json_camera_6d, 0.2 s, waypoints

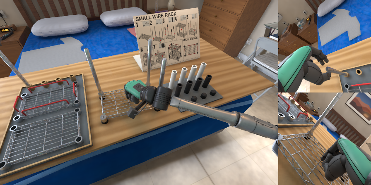R -47 23 595, -24 40 88, -60 -78 19, 0, tips 21 44 80, 17 51 125, 6 44 74, -10 40 66, -22 38 60. L -567 -186 511, 1 70 72, 57 58 -58, 26, tips 15 -27 124, 24 -68 125, 6 -68 125, -10 -41 66, -21 -39 59. Base. Head 6 39. Camera 683, -1 -68 -73
{"right": {"position": [-0.047, 0.023, 0.595], "rotation": [-0.765, 0.482, -0.427, -0.598, -0.777, 0.195], "gripper": 0.000, "thumb": [0.021, 0.044, 0.080], "index": [0.017, 0.051, 0.125], "middle": [0.006, 0.044, 0.074], "ring": [-0.010, 0.040, 0.066], "little": [-0.022, 0.038, 0.060]}, "left": {"position": [-0.567, -0.186, 0.511], "rotation": [0.819, -0.418, 0.393, 0.573, 0.582, -0.577], "gripper": 0.026, "thumb": [0.015, -0.027, 0.124], "index": [0.024, -0.068, 0.125], "middle": [0.006, -0.068, 0.125], "ring": [-0.010, -0.041, 0.066], "little": [-0.021, -0.039, 0.059]}, "base": [0.000, 0.000, 0.000], "head": [0.099, 0.684]}

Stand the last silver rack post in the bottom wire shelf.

{"right": {"position": [-0.044, 0.035, 0.607], "rotation": [-0.768, 0.481, -0.424, -0.602, -0.767, 0.221], "gripper": 0.000, "thumb": [0.021, 0.044, 0.081], "index": [0.017, 0.050, 0.124], "middle": [0.006, 0.044, 0.075], "ring": [-0.010, 0.040, 0.066], "little": [-0.022, 0.038, 0.060]}, "left": {"position": [-0.569, -0.170, 0.529], "rotation": [0.820, -0.417, 0.393, 0.573, 0.582, -0.578], "gripper": 0.024, "thumb": [0.015, -0.027, 0.124], "index": [0.024, -0.067, 0.125], "middle": [0.006, -0.067, 0.125], "ring": [-0.010, -0.041, 0.065], "little": [-0.021, -0.039, 0.059]}, "base": [0.000, 0.000, 0.000], "head": [0.099, 0.683]}
